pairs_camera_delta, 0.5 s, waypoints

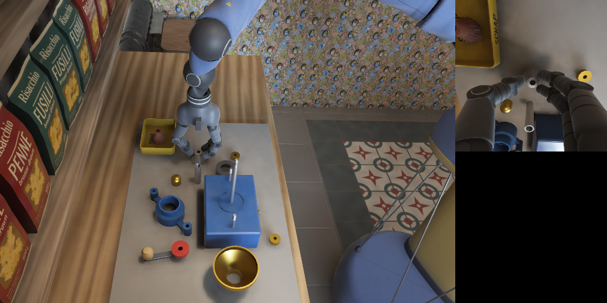R -86 -5 1086, -8 69 72, 100 1 9, 21, tips 0 -23 177, 15 21 178, -15 21 178. Camera 843, 7 -69 -72

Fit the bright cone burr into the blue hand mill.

position x=+0 y=+4 z=+3 grip=-21 thumb thumb_x=+0 thumb_y=+7 thumb_z=-1 index index_x=+0 index_y=-8 index_z=+0 middle middle_x=+0 middle_y=-8 middle_z=+0
